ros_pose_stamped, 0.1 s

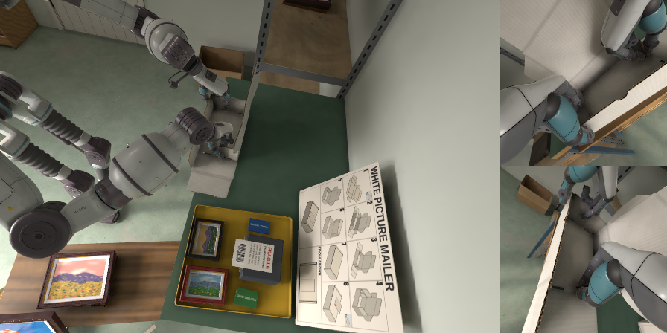R 746 -24 872, 22 -15 -97, 41 91 -5, 0, tips 20 39 153, 27 57 151, 8 57 77. L 680 180 907, 5 22 -97, -100 3 -4, 33, tips 22 -21 153, 22 -96 155, 9 -54 93. Base. Camera 819 -557 1692, 4 51 -86, 98 14 12
right_pose: {position: {x: 0.7463, y: -0.0235, z: 0.8718}, orientation: {x: 0.205, y: 0.970, z: -0.049, w: 0.122}}
right_gripper: {position: 0.0000}
right_thumb: {thumb_x: 0.0199, thumb_y: 0.0392, thumb_z: 0.1527}
right_index: {index_x: 0.0265, index_y: 0.0568, index_z: 0.1509}
right_middle: {middle_x: 0.0084, middle_y: 0.0574, middle_z: 0.0772}
left_pose: {position: {x: 0.6800, y: 0.1796, z: 0.9074}, orientation: {x: -0.693, y: 0.712, z: 0.063, w: 0.095}}
left_gripper: {position: 0.0330}
left_thumb: {thumb_x: 0.0216, thumb_y: -0.0215, thumb_z: 0.1534}
left_index: {index_x: 0.0216, index_y: -0.0955, index_z: 0.1549}
left_middle: {middle_x: 0.0086, middle_y: -0.0543, middle_z: 0.0927}
base: {forward: 0.0000, left: 0.0000, turn_left: 0.000}

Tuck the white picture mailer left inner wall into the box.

right_pose: {position: {x: 0.7457, y: -0.0288, z: 0.8407}, orientation: {x: 0.204, y: 0.971, z: -0.046, w: 0.114}}
right_thumb: {thumb_x: 0.0233, thumb_y: 0.0546, thumb_z: 0.1487}
right_index: {index_x: 0.0271, index_y: 0.0538, index_z: 0.1499}
right_middle: {middle_x: 0.0084, middle_y: 0.0558, middle_z: 0.0783}
left_pose: {position: {x: 0.6847, y: 0.1832, z: 0.9065}, orientation: {x: -0.699, y: 0.705, z: 0.064, w: 0.097}}
left_gripper: {position: 0.0340}
left_thumb: {thumb_x: 0.0216, thumb_y: -0.0217, thumb_z: 0.1534}
left_index: {index_x: 0.0186, index_y: -0.0969, index_z: 0.1539}
left_middle: {middle_x: 0.0089, middle_y: -0.0545, middle_z: 0.0931}
base: {forward: -0.0001, left: 0.0000, turn_left: 0.000}
